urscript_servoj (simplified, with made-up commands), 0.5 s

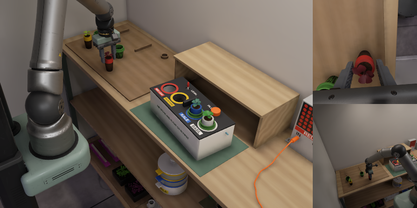R joints -46 30 -11 103 7 47 122, 443 313 70, 0 0 -100, -100 0 0, 44. Torso joints 513. Base. Camera -201 -912 921, 46 62 -63, 80 -59 0
servoj([-0.8042, 0.5279, -0.1836, 1.8035, 0.1238, 0.8227, 2.1314])
rq_move(154)
set_torso([0.513])
set_base([0.000, 0.000, 0.0000])

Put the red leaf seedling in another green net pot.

rq_move(168)
